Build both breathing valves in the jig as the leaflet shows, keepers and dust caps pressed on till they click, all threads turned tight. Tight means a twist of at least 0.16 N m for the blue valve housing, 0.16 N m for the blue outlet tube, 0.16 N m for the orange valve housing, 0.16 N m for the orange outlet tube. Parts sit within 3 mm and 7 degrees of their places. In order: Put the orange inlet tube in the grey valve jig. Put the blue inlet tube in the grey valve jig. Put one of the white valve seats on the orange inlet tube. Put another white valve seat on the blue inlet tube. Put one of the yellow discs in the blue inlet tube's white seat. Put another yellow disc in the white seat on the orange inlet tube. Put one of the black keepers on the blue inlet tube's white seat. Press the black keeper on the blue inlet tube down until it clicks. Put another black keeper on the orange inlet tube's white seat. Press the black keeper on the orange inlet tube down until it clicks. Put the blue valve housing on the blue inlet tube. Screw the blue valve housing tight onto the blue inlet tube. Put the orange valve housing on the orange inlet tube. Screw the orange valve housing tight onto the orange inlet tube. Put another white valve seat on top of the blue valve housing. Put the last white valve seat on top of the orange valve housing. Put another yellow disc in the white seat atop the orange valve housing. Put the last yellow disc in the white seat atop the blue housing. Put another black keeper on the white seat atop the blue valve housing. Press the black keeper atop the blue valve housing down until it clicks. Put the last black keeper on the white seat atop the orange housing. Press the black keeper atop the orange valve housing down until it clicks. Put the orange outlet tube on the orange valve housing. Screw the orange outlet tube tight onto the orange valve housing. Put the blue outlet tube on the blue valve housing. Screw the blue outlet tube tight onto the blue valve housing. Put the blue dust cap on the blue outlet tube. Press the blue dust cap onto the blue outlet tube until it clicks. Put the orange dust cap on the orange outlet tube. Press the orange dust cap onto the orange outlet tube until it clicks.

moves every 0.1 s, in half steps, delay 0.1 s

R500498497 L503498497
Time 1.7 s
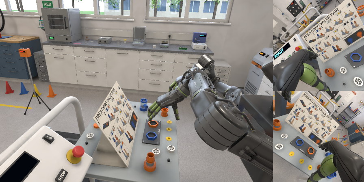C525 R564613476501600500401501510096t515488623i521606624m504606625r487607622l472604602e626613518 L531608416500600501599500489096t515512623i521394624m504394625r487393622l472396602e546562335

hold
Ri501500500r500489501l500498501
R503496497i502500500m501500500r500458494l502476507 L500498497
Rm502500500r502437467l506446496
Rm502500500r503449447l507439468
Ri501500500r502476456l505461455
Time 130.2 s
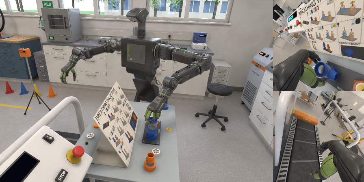C525 R376630562502600498438500422063t515507624i524586626m506586625r490541566l478539559e388601656 L523640457500600501565499576057t515489624i523418625m507418625r490460566l479461560e602574515

L501498502497424500500e486534493
L503498500497410500500
L500496500497400500500t500497500i500501500m500501500
L500496500499394498500t501492500i500504500m500504500r500499499l500500499
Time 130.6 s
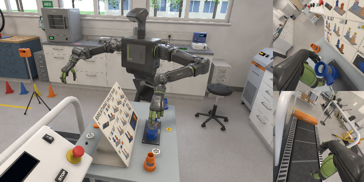C525 R376629562502600498438499422063t515507624i524586626m506586625r490541566l478539559e388601656 L523640457500600500506500600056t515489625i523418625m507418625r490460566l479461560e596580511

L498498501499416498500t500497500i500502500m500502500r500499500l501500500
L501498502499458498500t500491499i500505500m500505499r500500498l500500498
L504498502t500501500i500501500m499500500r500500501l500500501
Lt500502500m500499500
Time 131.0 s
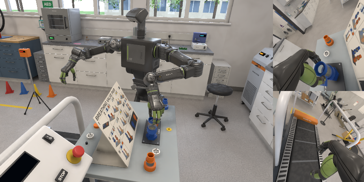C525 R376630562502600498438500422063t515507624i524586626m506586625r490541566l478539559e388601656 L523640457500600499468501595046t515483624i523421625m506422625r490460565l479461559e588581506

Lt500504500i500499500l500500501
Lt500502500
hold
L500500500
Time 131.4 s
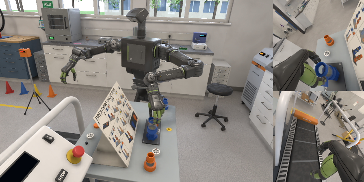C525 R376630562502600498438500422063t515507624i524586626m506586625r490541566l478539559e388601656 L523640457500600500468501595051t515486624i523421625m506420625r490459566l478461560e588581506

hold
Lt500499500
L501498502
hold
Lt500495500i500505500m500505500
L501498502501500502500
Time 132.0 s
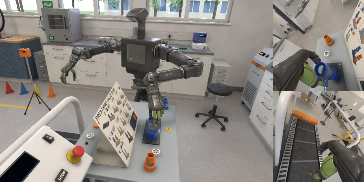C525 R376630562502600498438500422063t515507624i524586626m506586625r490541566l478539559e388601656 L523640456500600500468500595051t515486624i523421625m507420625r490459566l478461560e588581506

Lt500495500i500505500m500505500
Lt500501500i500499500m500501500
L501498502500506500500t501493499i500503499m500502499r500500499l501500499
L501500502500544500500t501486498i499506499m500505499r500500497l501500497
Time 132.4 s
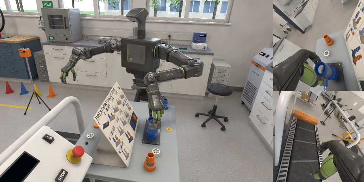C525 R376630562502600498438500422063t515507624i524586626m506586625r490541566l478539559e388601656 L523640456500600500469500595046t515485625i524423626m506424625r490459566l478461560e588581507

L501500502501586502500t501481496i499509498m500507498
L504498502501598502500t501482497i499509499r500500497l501500497
L503498500501594502500i500510499m500508498r500500497l501500497e547482529
L500498500500588503500t500483497
